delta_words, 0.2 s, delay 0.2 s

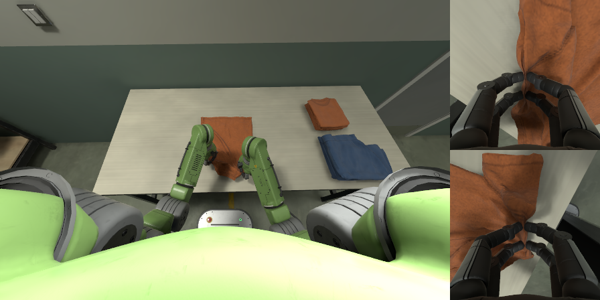R 105 731 251, -1 100 -1, 35 0 -94, 0, tips 18 -10 143, 18 6 142, -18 7 143, -18 -9 143. L -88 760 332, 1 100 1, 63 -1 78, 0, tips 19 9 143, 18 -8 143, -18 -8 143, -18 8 143. Base. Head 0 63. Camera 804, 0 89 45, 100 0 0

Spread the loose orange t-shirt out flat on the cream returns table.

R down 2 away 1 ccw 1t500524486i500467478m500465476r500535476 L left 3 up 9 near 5 tipnear 1 ccw 2 tipleft 1 close 1t500476485i500534476m500535476r500465476 B500500500
